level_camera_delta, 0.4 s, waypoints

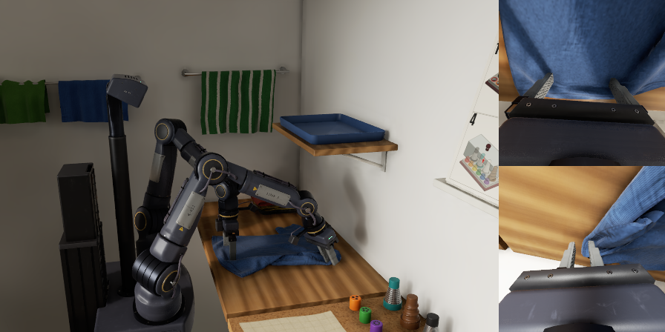R 258 705 1366, 41 91 10, -51 14 85, 24. L -76 715 1467, 0 100 0, 23 0 -97, 110. Base. Camera 729, 0 27 96, 100 1 0

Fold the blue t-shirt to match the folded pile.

R488467492500501500504 L499503500500499500501 B500500500
